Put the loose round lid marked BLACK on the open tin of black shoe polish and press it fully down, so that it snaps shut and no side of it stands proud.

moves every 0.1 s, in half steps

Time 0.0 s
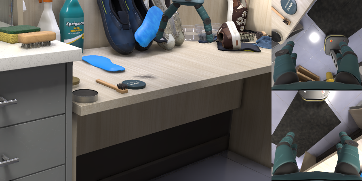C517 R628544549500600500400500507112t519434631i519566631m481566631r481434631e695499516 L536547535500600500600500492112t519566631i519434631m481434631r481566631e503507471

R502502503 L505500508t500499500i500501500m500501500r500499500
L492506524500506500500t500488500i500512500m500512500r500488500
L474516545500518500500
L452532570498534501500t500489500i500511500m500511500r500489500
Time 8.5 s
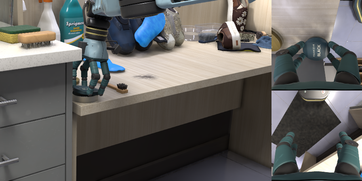C517 R628544549500600501400500507112t519434631i519566631m481566631r481434631e695499516 L472587537487599489565500424059t519536630i519461631m481461631r481537631e505517475

L490512495518500479500
L492510498519500478500
L494508501515500483500
hold
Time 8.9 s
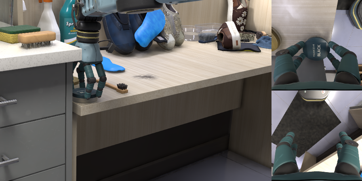C517 R628544549500600501400500507112t519434631i519566631m481566631r481434631e695499516 L471588535498600498565500424059t519536630i519461631m481461631r481537631e504514472

hold
hold
hold
hold
L499510506t499469491i501548482m501548482r501454482
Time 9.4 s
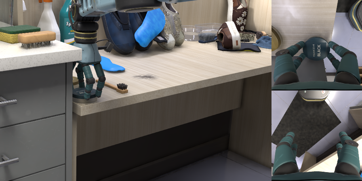C517 R628544549500600501400500507112t519434631i519566631m481566631r481434631e695499516 L471588535500600500565500424059t519536630i519461631m481461631r481537631e504514471

L500518504t499465489i501553477m501553477r501449477
L500524504t499465488i501553476m501554476r501448476
L500526504i501553476m501554476r501448476
L499530506i501553476m501554476r501448476
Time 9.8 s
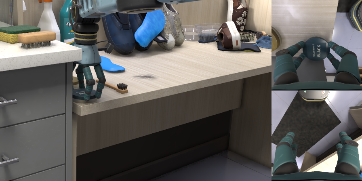C517 R628544549500600501400500507112t519434631i519566631m481566631r481434631e695499516 L471589535499600500565501424058t519536630i519462631m481461631r481537631e504515472

L499532506i501554475m501554476r501449476
hold
hold
hold
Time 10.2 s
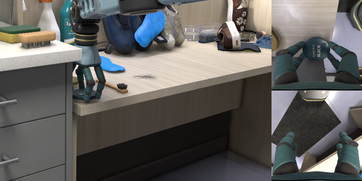C517 R628544549500600501400500507112t519434631i519566631m481566631r481434631e695499516 L471589535499600501566501424058t519535630i519462631m481461631r481537631e504516472

L499522506t500473493i500543486m500543486r500459486
L499514506t500491499i500516498m500516498r500485498
L499508506t500501500i500499500m500499500r500501500
L499504506t500503500i500497500m500497500r500503500
L499500506t500504500i500495500m500495500r500504500
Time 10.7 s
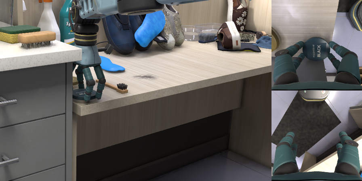C517 R628544549500600500400500507112t519434631i519566631m481566631r481434631e695499516 L471590535500600500565500424063t519538630i519459631m481458631r481539631e504515472

L499492506t499517501i500485500m500485500r500516500
L500476504t499518501r500516500
L500460504t499511501i500492500m500492500r500511500
L500436504t500502500m500499500r500503500
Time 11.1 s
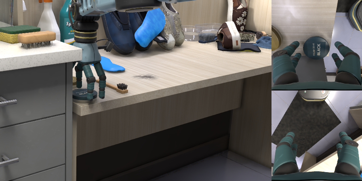C517 R628544549500600501400500507112t519434631i519566631m481566631r481434631e695499516 L471587535500600500565500424092t518555631i519447631m481446631r481554631e504513471

L500416507t500498500
L500408507
L500412507r500499500
L500436507
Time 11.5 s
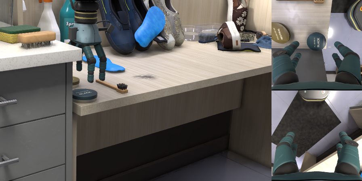C517 R628544549500600501400500507112t519434631i519566631m481566631r481434631e695499516 L471574535499600500565500424090t519553631i519447631m481447631r481553631e502505469

L500460507
L500482507
hold
hold
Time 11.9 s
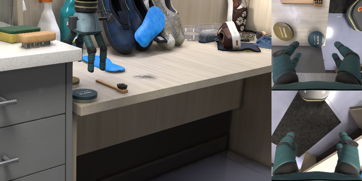C517 R628544549500600501400500507112t519434631i519566631m481566631r481434631e695499516 L471568535500600500565500424090t519553631i519447631m481447631r481553631e502503469

hold
hold
hold
hold
